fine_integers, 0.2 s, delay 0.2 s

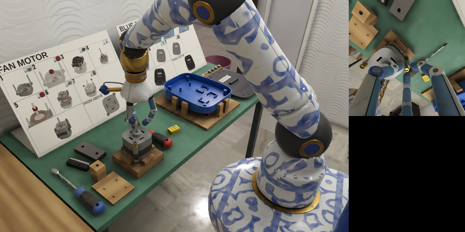R 506 -48 119, 1 -1 -100, 3 -100 1, 20, tips 0 -18 146, 16 9 146, -15 9 147. Base. Camera 81 585 682, 35 -73 -58, -90 -44 1
50598,-4792,11859,31352,487,186,1989,0,-1799,14648,1593,851,14639,-1547,876,14651,0,0,0

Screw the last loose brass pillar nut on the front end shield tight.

50725,-4715,11948,31385,966,1,2038,0,-1904,14663,1601,869,14636,-1537,862,14654,-5,1,0
